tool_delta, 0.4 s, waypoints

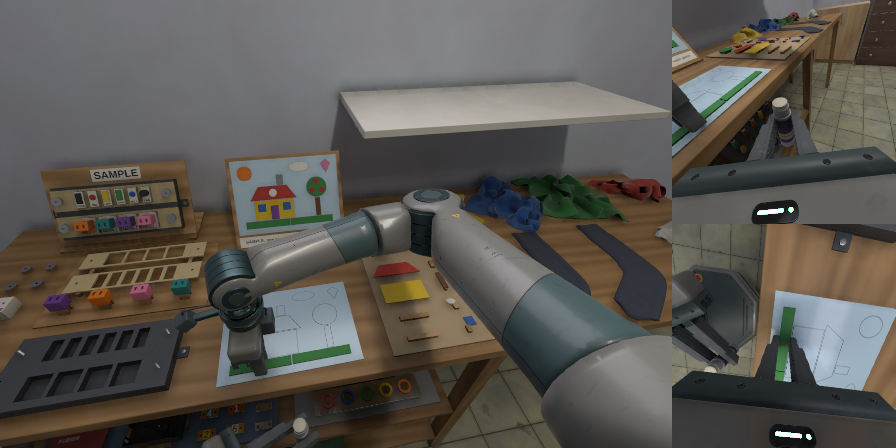R -152 591 279, 0 100 0, -19 0 98, 19. L -55 631 174, 70 42 58, 64 0 -77, 27. Base. Head -12 39. Camera 1406, 0 63 78, 100 0 0

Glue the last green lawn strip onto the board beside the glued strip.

R500500501500500500515 L500500500500500500474 B500500500
